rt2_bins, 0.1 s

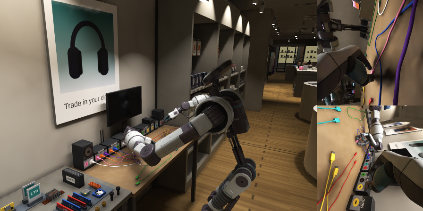R 674 -296 158, 75 8 -66, 0 99 12, 16, tips 21 33 153, 23 84 155, 9 54 92. L 631 7 21, -11 -74 -67, 99 -4 -12, 7, tips 22 -39 152, 23 -78 154, 9 -54 92. Base. Camera -321 1540 835, 49 -84 -24, -86 -50 1

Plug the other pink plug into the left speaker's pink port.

0 128 128 128 128 128 128 220 128 128 128 128 128 128 128 128 128 128 128 126 128 128 128 231 128 128 128 128 128 128 128 128 128 128 128 128
